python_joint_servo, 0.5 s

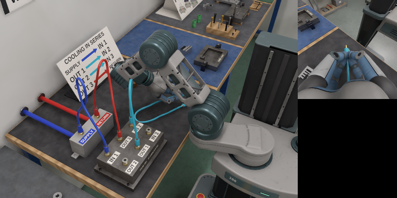R joints 73 17 39 110 66 54 -137, -96 -363 923, -54 56 -63, 82 17 -55, 5, tips 0 -8 160, 10 0 160, 0 16 158, -15 0 157. Torso joints 582. Base. Camera 836 32 1833, -63 -36 -69, -50 87 0
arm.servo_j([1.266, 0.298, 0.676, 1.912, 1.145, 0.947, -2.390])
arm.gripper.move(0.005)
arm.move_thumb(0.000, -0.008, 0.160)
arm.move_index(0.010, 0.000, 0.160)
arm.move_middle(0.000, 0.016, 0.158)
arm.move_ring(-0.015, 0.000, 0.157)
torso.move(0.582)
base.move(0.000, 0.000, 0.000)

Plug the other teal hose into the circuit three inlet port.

arm.servo_j([1.266, 0.298, 0.678, 1.910, 1.145, 0.946, -2.390])
arm.gripper.move(0.000)
arm.move_thumb(0.000, 0.007, 0.150)
arm.move_index(-0.012, 0.000, 0.147)
arm.move_middle(0.000, -0.001, 0.149)
arm.move_ring(0.001, 0.000, 0.149)
